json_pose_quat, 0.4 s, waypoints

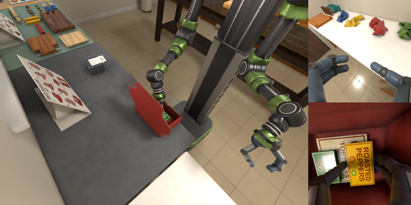R 519 -34 36, 18 0 -98, 0 -100 0, 62, tips 0 -38 145, 12 41 147, -12 41 146. L 475 532 267, 55 55 -62, 57 -80 -20, 45, tips 0 32 130, 12 -31 131, -12 -30 131. Base. Camera 926 355 864, -43 -42 -80, -77 63 8
{"right": {"position": [0.519, -0.034, 0.036], "rotation": [0.000, 0.996, 0.002, 0.088], "gripper": 0.062, "thumb": [0.000, -0.038, 0.145], "index": [0.012, 0.041, 0.147], "middle": [-0.012, 0.041, 0.146]}, "left": {"position": [0.475, 0.532, 0.267], "rotation": [0.218, -0.870, -0.234, -0.375], "gripper": 0.045, "thumb": [0.000, 0.032, 0.130], "index": [0.012, -0.031, 0.131], "middle": [-0.012, -0.030, 0.131]}, "base": [0.000, 0.000, 0.000]}

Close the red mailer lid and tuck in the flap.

{"right": {"position": [0.519, -0.034, 0.042], "rotation": [-0.003, 0.996, 0.002, 0.086], "gripper": 0.066, "thumb": [0.000, -0.042, 0.145], "middle": [-0.012, 0.041, 0.147]}, "left": {"position": [0.474, 0.532, 0.267]}}
